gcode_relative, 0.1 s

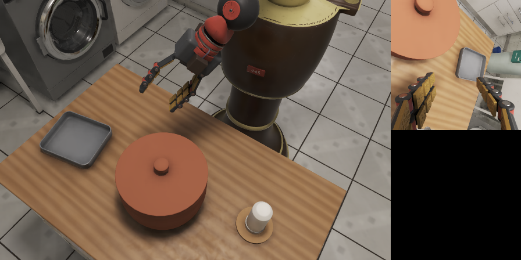R 545 -161 249, 36 -48 -80, 28 -76 58, 75. Camera 989 115 864, -52 -21 -83, -42 91 4

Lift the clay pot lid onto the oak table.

G91 G1 X9.7 Y6.3 Z1.1 A3.0 B-1.3 C-1.6 S75.1
